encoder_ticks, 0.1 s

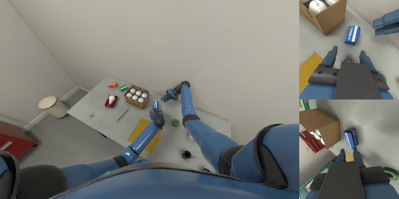R joints 12 35 57 42 -101 1, 619 -176 110, -2 68 -73, -16 -72 -67, 27. L joints -47 9 92 -32 -68 53, 516 -94 91, 71 -4 -70, 1 -100 6, 72. Torso joints 765. Base. Camera 104 -7 832, 59 -5 -80, -9 -100 0
2181,2443,2696,2531,904,2064,27,1508,2145,3096,1679,1270,2649,72,765,0,0,2048

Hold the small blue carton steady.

2178,2451,2664,2540,916,1994,27,1506,2140,3066,1662,1318,2611,72,765,0,0,2048
